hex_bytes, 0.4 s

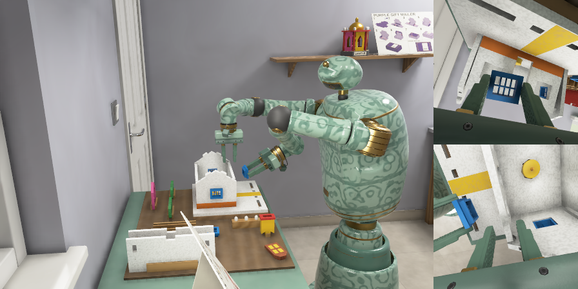R 37 507 1542, 1 100 0, -100 1 -7, 32. L 117 555 1522, -88 46 -13, 20 11 -97, 46. Base. Camera 1479, -1 28 96, 100 3 0

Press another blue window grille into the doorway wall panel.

7FE8038CE800800800B5E80C71D9A791176E98C9FE800800800
